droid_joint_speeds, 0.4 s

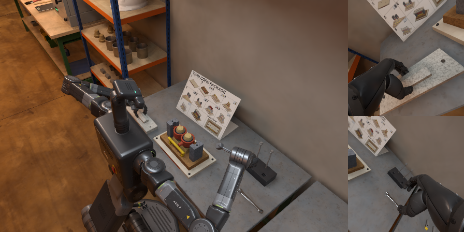R joints 82 91 -54 116 97 -78 10, 373 -389 1165, 0 0 -100, 95 31 0, 50, tips 15 14 124, 23 79 126, 6 80 126, -10 40 66, -22 39 59. L joints 78 109 -109 131 42 -34 48, 282 429 903, 0 0 -100, -100 -3 0, 34, tips 15 -23 124, 23 -71 125, 6 -71 125, -10 -42 56, -21 -41 51. Torso joints 341. Base. Camera -286 -828 2185, 40 60 -69, 83 -56 0

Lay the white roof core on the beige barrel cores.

[0.00, 0.00, 0.00, 0.00, 0.00, 0.00, 0.00, 0.48, 0.000, 0.000, 0.000, 0.000, 0.000, 0.000, 0.000, 0.000, 0.000, 0.000, 0.000, 0.000, 0.000, 0.000, 0.000, 0.02, -0.02, 0.63, 0.14, 0.62, -0.49, -0.21, 0.81, 0.000, 0.000, 0.000, 0.000, 0.000, 0.000, 0.000, 0.000, 0.000, 0.000, 0.000, 0.000, -0.001, -0.002, -0.003, 0.000, 0.000, 0.000, 0.000]
